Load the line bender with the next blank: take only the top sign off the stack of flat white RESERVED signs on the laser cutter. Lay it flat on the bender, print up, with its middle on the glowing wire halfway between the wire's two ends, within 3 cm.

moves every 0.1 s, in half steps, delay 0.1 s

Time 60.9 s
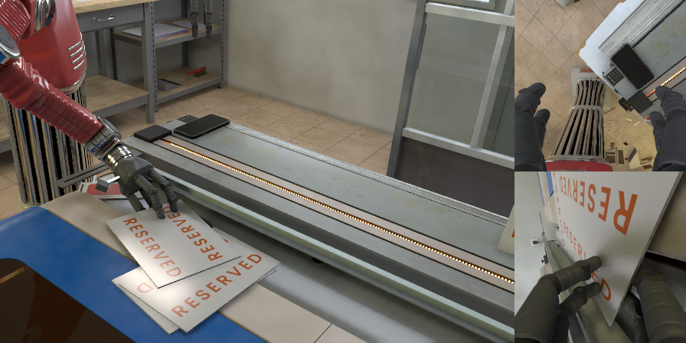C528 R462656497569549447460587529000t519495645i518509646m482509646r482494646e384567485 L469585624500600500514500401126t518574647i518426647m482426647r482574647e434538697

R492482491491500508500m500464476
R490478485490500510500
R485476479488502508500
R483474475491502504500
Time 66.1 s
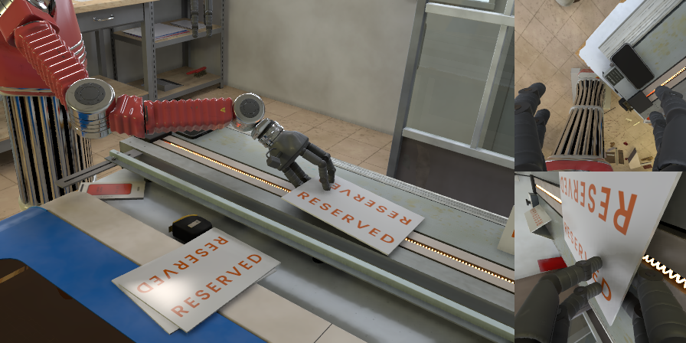C528 R550641509577557472447582520000t518496644i518509647m482509647r482495645e422604514 L469585624500600500514500401126t518574647i518426647m482426647r482574647e434538697

hold
R497498499
R496498498t500523485i500464475m500466478
hold
R496498498
R497498499
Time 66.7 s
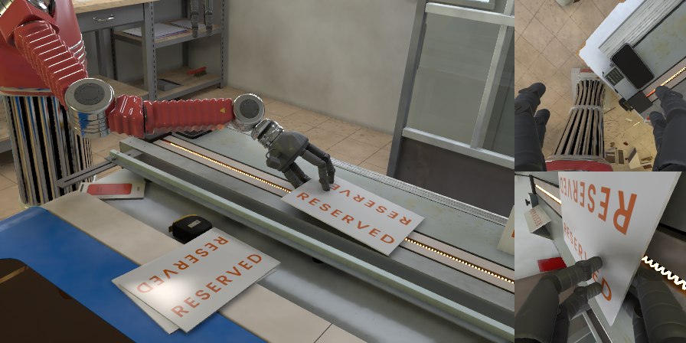C528 R549641509578557472447582520000t518496644i518509647m482509647r482495645e422604513 L469585624500600500514500401126t518574647i518426647m482426647r482574647e434538697

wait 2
R497496499502500506500t500513493i500478489m500479490r500520489
R497494499504500512500t500501499i500498499m500498499r500502499
R499492498508502522500t500499500i500500499m500501500r500499500
R500490500511502529500i500500499
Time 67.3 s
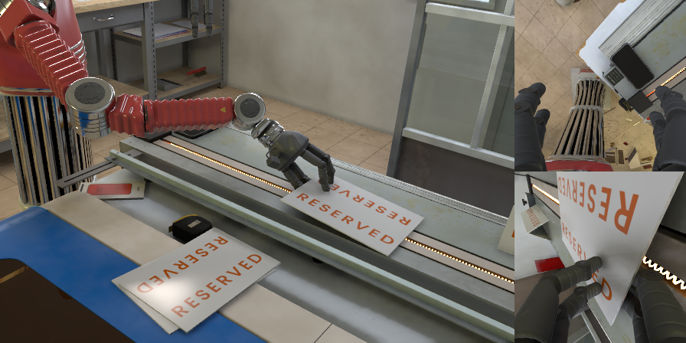C528 R549641509575561473443579521000t518495645i518511648m482511648r482494645e424602514 L469585624500600500514500401126t518574647i518426647m482426647r482574647e434538697

R499488503511500534500t500500499r500499500
R496490505512500535500t500500499i500499500m500500499
R491494508512500535500t500498499i500500499m500503499r500497499
R485498513511500529500t500493500i500503498m500507498r500493500
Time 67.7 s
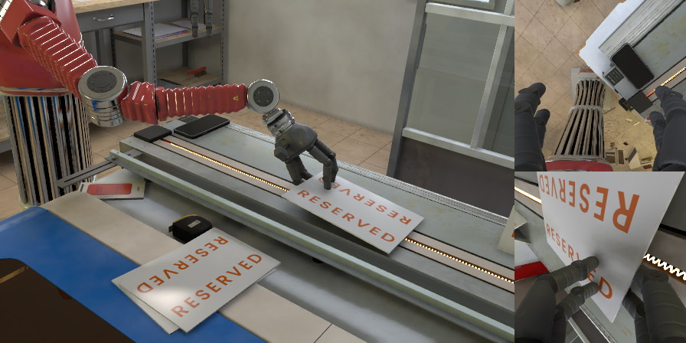C528 R549640509560577479428563527011t518490646i518517648m482513648r482489646e432596520 L469585624500600500514500401126t518574647i518426647m482426647r482574647e434538697

R474496518509500523500t500489500i500505497m500511498r500489500
R467492523506500515500t500485500i500508497m500512499r500485500
R464478525t500487500i500512498m500510500r500486500
R464464525501500504500t500494501i500510499m500506501r500493501
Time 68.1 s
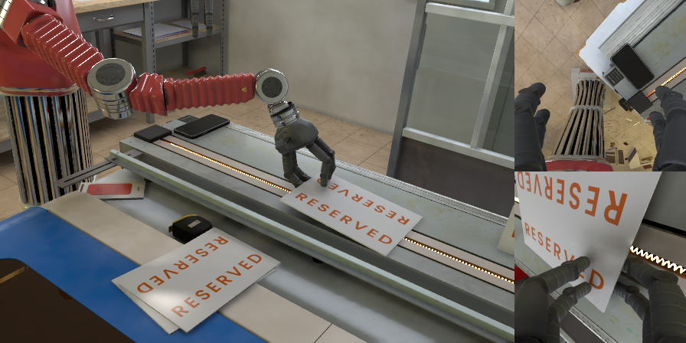C528 R543640513548586483420551530033t519475646i518524646m482524646r482475646e432595519 L469585624500600500514500401126t518574647i518426647m482426647r482574647e434538697

R462440526r500499501
R463422528i500500502
R464416525i500497501
R465420524i500496501
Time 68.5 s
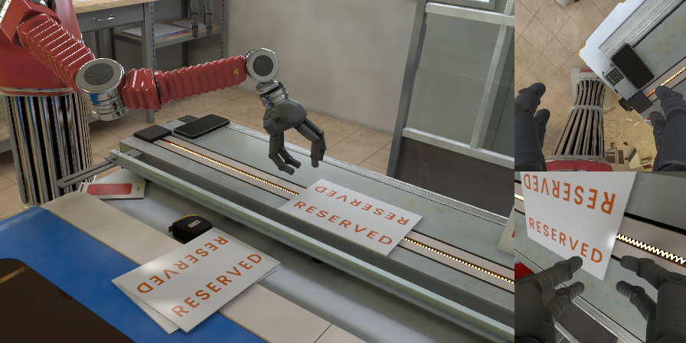C528 R536628519547586483419550530043t519472647i518531646m482528647r482471647e428592513 L469585624500600500514500401126t518574647i518426647m482426647r482574647e434538697

R475438517
R484458511
R492478506
hold
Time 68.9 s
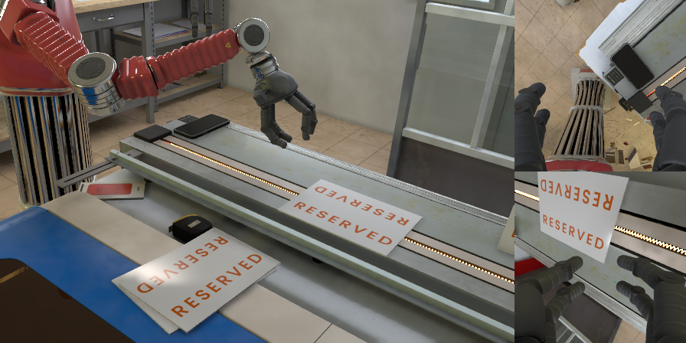C528 R531617522547586483419550530040t519472647i518528646m482528647r482472647e428590512 L469585624500600500514500401126t518574647i518426647m482426647r482574647e434538697

hold
hold
hold
hold
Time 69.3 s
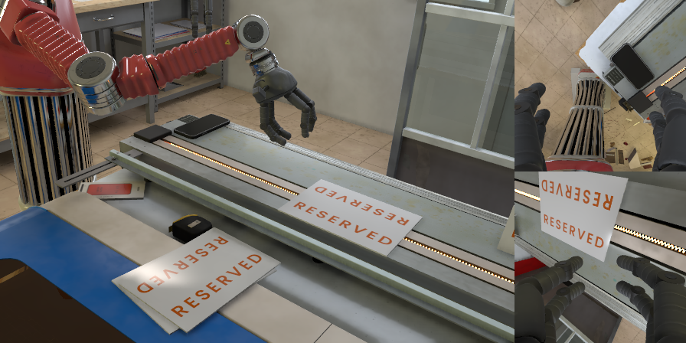C528 R531617522547587483419550530040t519472647i518528646m482528647r482472647e428590512 L469585624500600500514500401126t518574647i518426647m482426647r482574647e434538697

R498496501
hold
hold
hold
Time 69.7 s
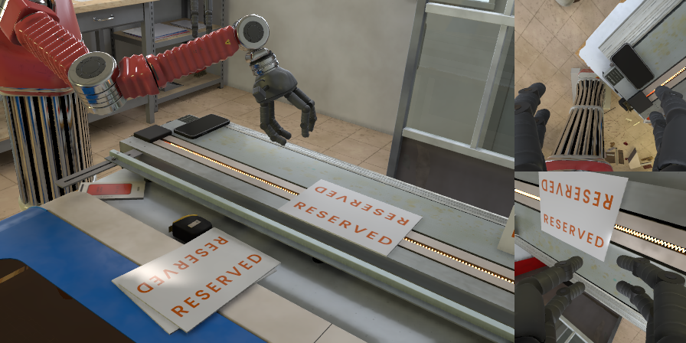C528 R531617522547587483419550530040t519472647i518528646m482528647r482472647e428590512 L469585624500600500514500401126t518574647i518426647m482426647r482574647e434538697

hold
hold
hold
hold
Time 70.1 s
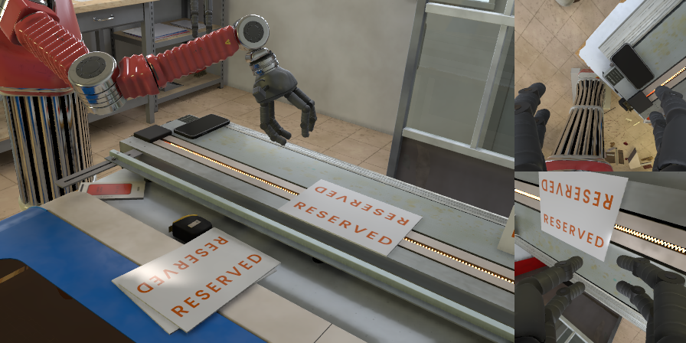C528 R531617522547587483419550530040t519472647i518528646m482528647r482472647e428590512 L469585624500600500514500401126t518574647i518426647m482426647r482574647e434538697

done
